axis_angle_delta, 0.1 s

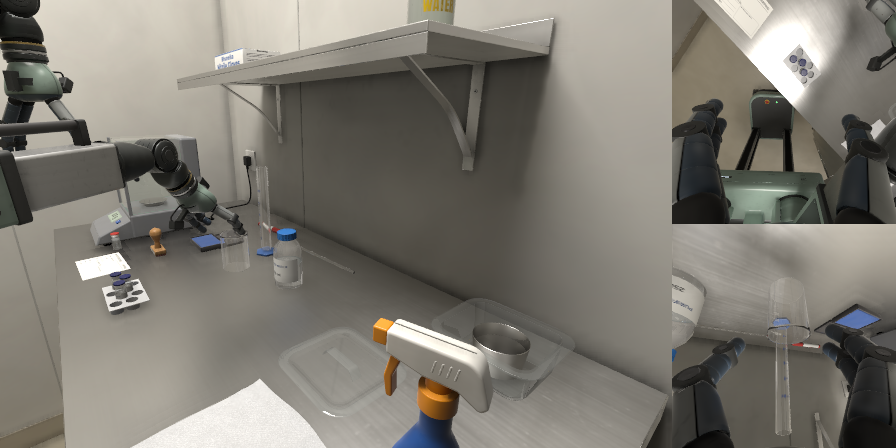R 732 -328 127, 62 -17 -77, 26 97 0, 88, tips 0 -53 145, 12 53 146, -12 52 147. L 549 -102 325, 1 0 -100, 0 -100 0, 126, tips 0 75 145, 12 -74 147, -12 -74 147. Camera -37 -704 397, 94 12 -31, 13 -99 0

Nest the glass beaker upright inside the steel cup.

right position: 0.6 0.2 -0.5; gripper: 9.1; thumb: 0.0 -0.3 0.0; index: 0.0 0.2 0.0; middle: 0.0 0.2 0.0
left position: 0.0 0.0 0.0
